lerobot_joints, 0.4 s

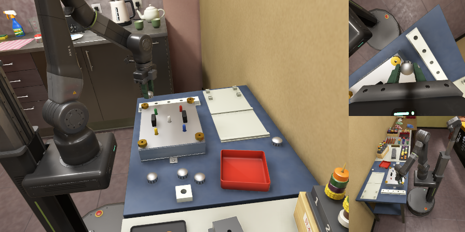R joints -48 20 109 1 51 79, 341 216 115, -1 0 -100, 52 86 0, 34. Torso joints 501. Base. Camera 438 -750 608, 0 84 -54, 99 -7 -10
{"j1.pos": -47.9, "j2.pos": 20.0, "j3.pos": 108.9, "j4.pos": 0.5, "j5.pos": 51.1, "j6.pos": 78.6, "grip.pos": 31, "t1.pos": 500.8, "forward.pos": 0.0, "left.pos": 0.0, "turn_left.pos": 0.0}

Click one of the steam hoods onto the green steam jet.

{"j1.pos": -35.6, "j2.pos": 17.6, "j3.pos": 112.5, "j4.pos": -0.1, "j5.pos": 50.1, "j6.pos": 66.7, "grip.pos": 1, "t1.pos": 500.8, "forward.pos": 0.0, "left.pos": 0.0, "turn_left.pos": 0.0}
